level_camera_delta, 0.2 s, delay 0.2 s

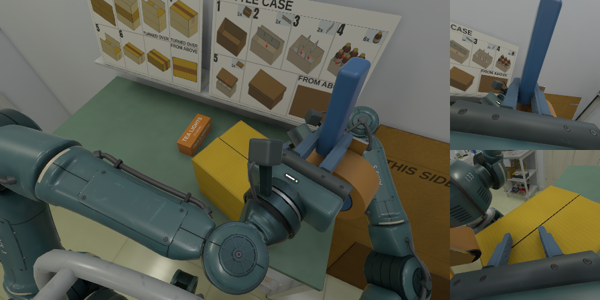R 103 466 268, -83 50 -25, -28 1 96, 50. L 147 252 196, 68 0 73, 72 -14 -68, 22. Base. Camera 679, -1 82 57, 100 1 0

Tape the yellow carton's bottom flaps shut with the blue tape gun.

R500506501500500499500 L544559486503500503487 B500500500
